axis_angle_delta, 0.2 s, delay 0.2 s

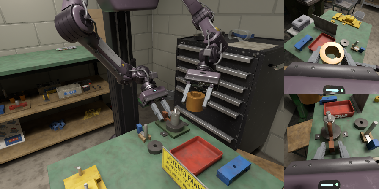R 427 -97 813, 81 -4 -59, -5 -100 0, 36. L 541 -71 913, 35 -76 -55, -91 -41 0, 57. Base. Camera 860 -488 1197, -75 49 -44, 57 82 -4

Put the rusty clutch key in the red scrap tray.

right position: 0.0 0.0 0.0; rotation: 0.12 0.24 0.96 0.1; gripper: 0.0
left position: 0.0 0.1 0.2; rotation: -0.52 -0.63 -0.57 0.2; gripper: 4.7
base: 0.0 0.0 0.0
